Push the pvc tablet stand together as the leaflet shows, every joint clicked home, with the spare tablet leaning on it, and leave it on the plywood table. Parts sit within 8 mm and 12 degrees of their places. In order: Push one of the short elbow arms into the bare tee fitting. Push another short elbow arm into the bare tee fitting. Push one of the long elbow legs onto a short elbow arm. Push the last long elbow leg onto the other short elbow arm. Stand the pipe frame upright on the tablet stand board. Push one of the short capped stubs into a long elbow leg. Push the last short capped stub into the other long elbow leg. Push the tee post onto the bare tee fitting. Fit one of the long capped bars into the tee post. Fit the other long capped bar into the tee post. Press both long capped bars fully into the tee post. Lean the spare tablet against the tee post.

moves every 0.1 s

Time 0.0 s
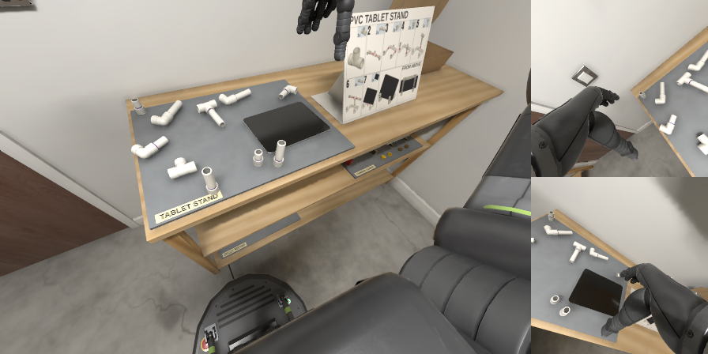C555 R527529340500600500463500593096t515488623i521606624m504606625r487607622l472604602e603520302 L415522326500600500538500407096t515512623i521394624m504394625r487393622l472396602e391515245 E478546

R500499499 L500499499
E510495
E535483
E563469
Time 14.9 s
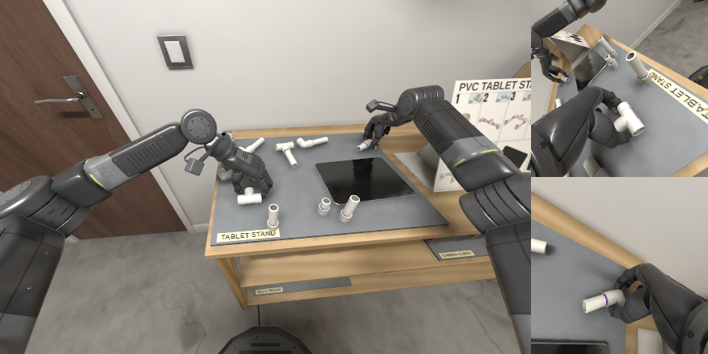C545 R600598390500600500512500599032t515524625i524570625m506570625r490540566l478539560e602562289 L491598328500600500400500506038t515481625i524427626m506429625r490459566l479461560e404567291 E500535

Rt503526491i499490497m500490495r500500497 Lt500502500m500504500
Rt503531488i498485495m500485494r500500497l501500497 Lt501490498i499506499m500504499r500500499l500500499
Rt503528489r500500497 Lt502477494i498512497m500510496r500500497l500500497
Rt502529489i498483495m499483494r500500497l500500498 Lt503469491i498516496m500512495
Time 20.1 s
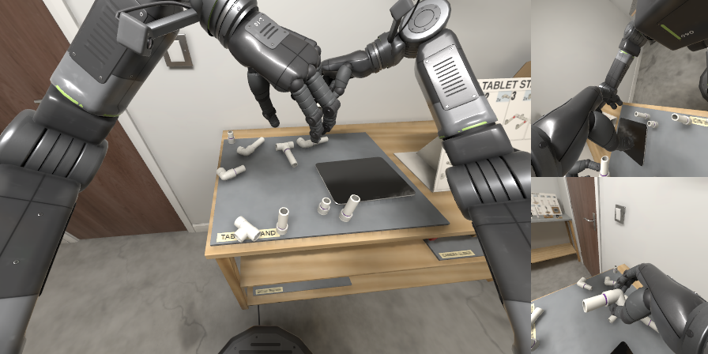C545 R532548359453584473434487574027t515526624i523568625m506568625r490543556l478542551e592555294 L512537311531594517424514564067t515494625i523412626m506412625r490460566l479461559e424542299 E500535

L498498494492487513500
L497499494492487513500
L497499493492487513500
L497499493492487513500e504483496
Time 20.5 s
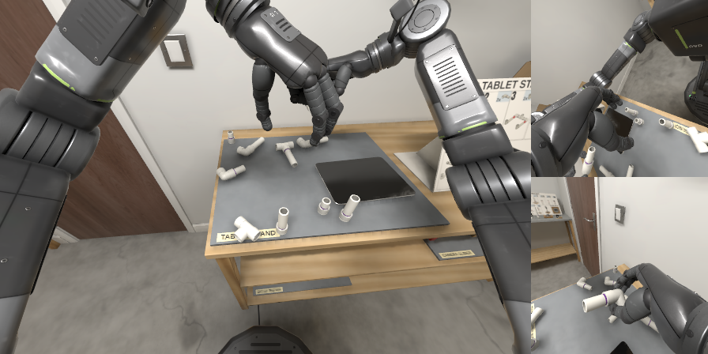C545 R532549359453584473434487574027t515526624i523568625m506568625r490543556l478542551e592555294 L511537309511599510412505548067t515494625i523412626m506412625r490460566l479461559e426535298 E500535

L497500494492487513500e505483496
L497500494493486512500e504484496
L497501495494485512500
L497502495495485511500
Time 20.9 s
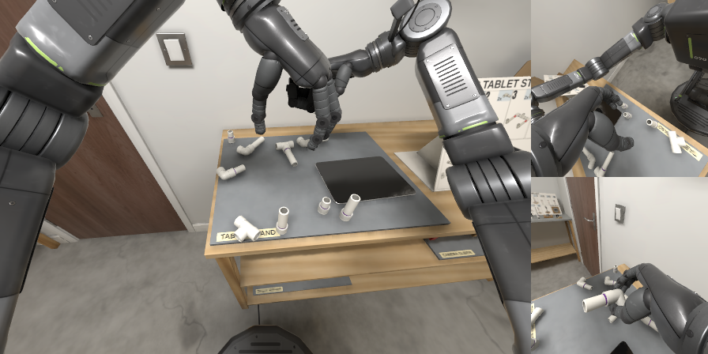C545 R532548358453584473434488574027t515526624i523568625m506568625r490543556l478542551e592555294 L509537307495600501405495532067t515494625i523412626m506412625r490460566l479461559e428528296 E500535

L496502495496484509500
L496504495497483509500
L495504495498482509500
L495505495498482509500
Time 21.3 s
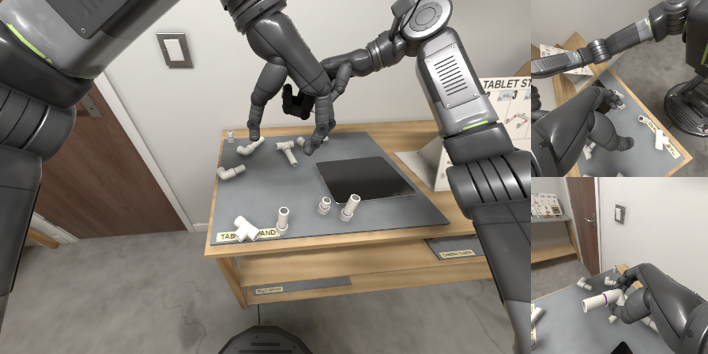C545 R532548358453584473434487574027t515526624i523568625m506568625r490543556l478542551e592555294 L507539305481598493402482507067t515494625i523412626m506412625r490460566l479461559e427524294 E500535

L495505496499482509500
L496505496499482509500e498488494
L496505496498482509500e499488494
Rt501523493i499489497 L496505495498482508500e500490495
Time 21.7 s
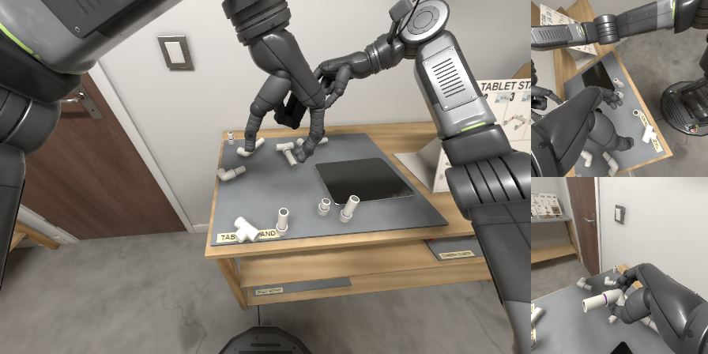C545 R532549359453584473434487574027t515526624i523568625m506568625r490543556l478542551e592555295 L505542304472595484406470483067t515494625i523412626m506412625r490460566l479461559e427520293 E500535

L495506496498482508500e501492496
L495505496498482509500e501491495
L495505496499482508500e502490495
L495506496499482508500
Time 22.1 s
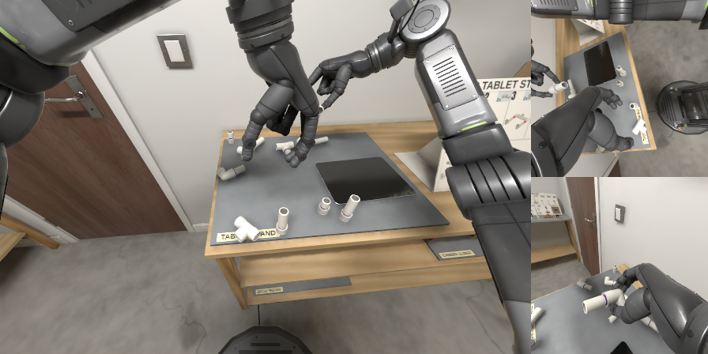C545 R532549359453584473434487574027t514526624i524567625m506568625r490543556l478542551e592555294 L504545302467591474417459462067t515494625i523412626m506412625r490460566l479461559e427516290 E500535

L494508497501482507500
Rt502523493i498490497m500490497 L494510497502481505500
L493512497503481504500
L493512497504481504500
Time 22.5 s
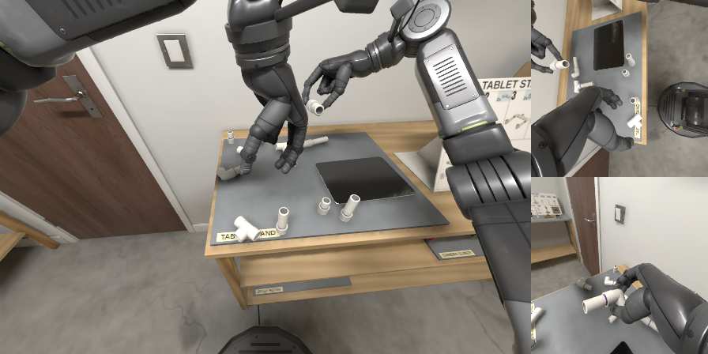C545 R532548359453584473434487574027t514526624i524567625m506569625r490543556l478542551e592555294 L501549301467589468433454441067t515494625i523412626m506412625r490460566l479461559e426514289 E500535

L493512497505481504500
L494512497505481504500e496491493
L494512497504481503500
L493512497504481503500
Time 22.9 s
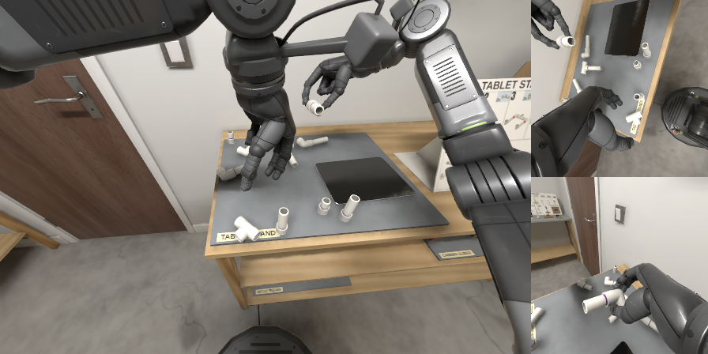C545 R532548359453584473434487574027t514526624i524567625m506569625r490543556l478542551e592555295 L500554300471589466451455425067t515494625i523412626m506412625r490460566l479461559e424510286 E500535

L493513497504481504500
L493512498505481504500
L493512497505481504500
L493512497505481504500
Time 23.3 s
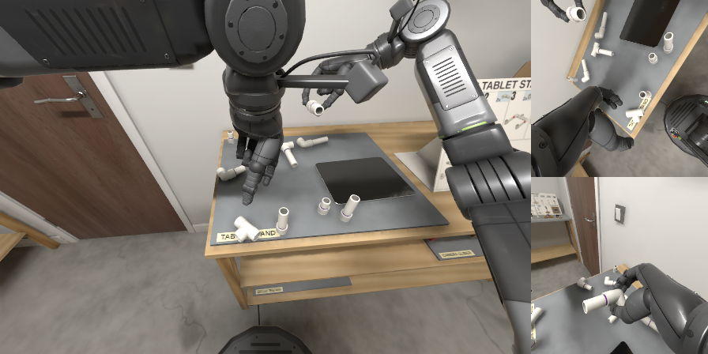C545 R532549359453584473434487574027t514526624i524567625m506569625r490543556l478542551e592555295 L497560299477590464478459411067t515494625i523412626m506412625r490460566l479461559e424508284 E500535

Rt503522493 L493513497505481503500e503492495
L493514497506481502500e502492494
L492515498507482500500
Rt503523492i499489497m499489496 L492516498509482500500
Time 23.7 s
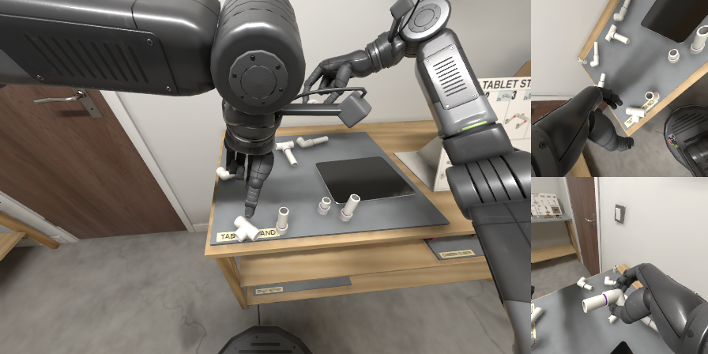C545 R532548358453584473434487574027t515526624i524568625m506569625r490543556l478542551e592555295 L495566299484593467503467406067t515494625i523412626m506412625r490460566l479461559e424505282 E500535

L491515498510482499500
L491515497510482499500
L491516498509483499500
Rt502524492 L492516498509483499500
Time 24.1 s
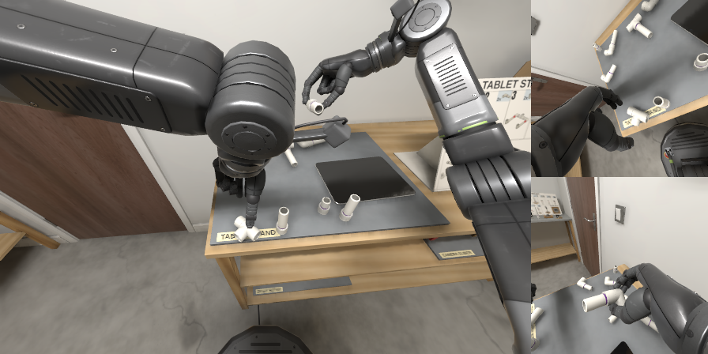C545 R532548358453584473434487574026t515526624i524568625m505568625r490543556l478542551e592555295 L492573299492597476526479406067t515494625i523412626m506412625r490460566l479461559e424503281 E500535

L492516498510482499500
L492516497510482499500
L492516497510482499500e512494499
L492516498510483499500e514494499
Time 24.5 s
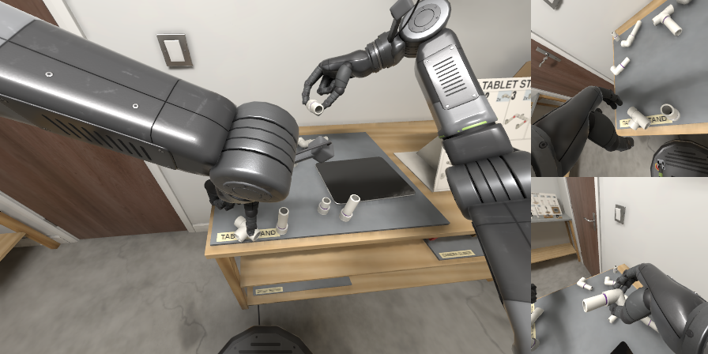C545 R532548359453584473434487574026t515527624i524568625m505568625r490543556l478542551e592555295 L489579299497599487546490412067t515494625i523412626m506412625r490460566l479461559e428502280 E500535

L492515498509483499500
L493514498508485499500
L494511498506488500500
L496507498504492500500
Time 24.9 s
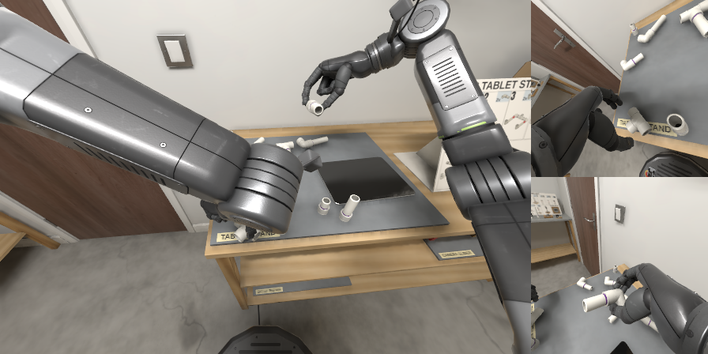C545 R532549359453584473434487574026t515527624i524568625m505568625r490543556l478542551e592555295 L487585299500600499564499423067t515494625i523412626m506412625r490460566l479461559e433501281 E500535

L498502498502496500500
L499500499
hold
Ri498488496
hold
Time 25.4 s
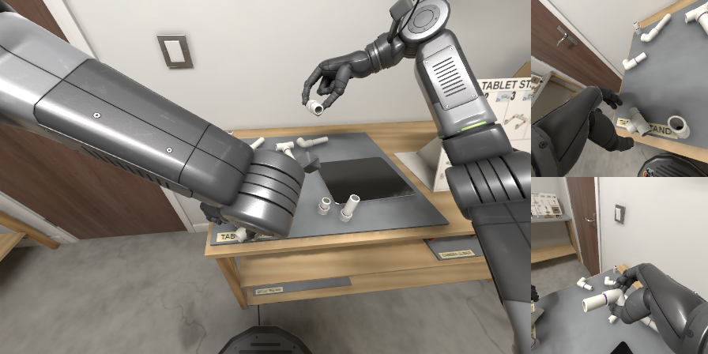C545 R532549359453584473434487574026t515527624i524568625m505568625r490543556l478542551e592555295 L486586299500600500566500425067t515494625i523412626m506412625r490460566l479461559e434501281 E500535

L499502499
L499507499
Rt502526491i498487496m500488496 L500513499
L500517500
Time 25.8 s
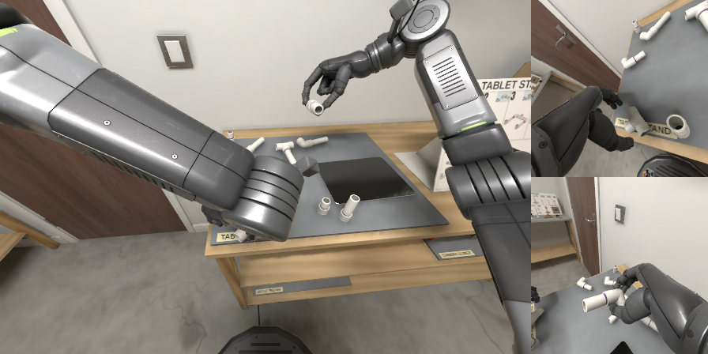C545 R532549359453584473434487574026t515527624i524567625m505568625r490543556l478542551e592555295 L487589299500600500566500425067t515494625i523412626m506412625r490460566l479461559e435502282 E500535

L500519500
L499518499
L499515499
L499511499
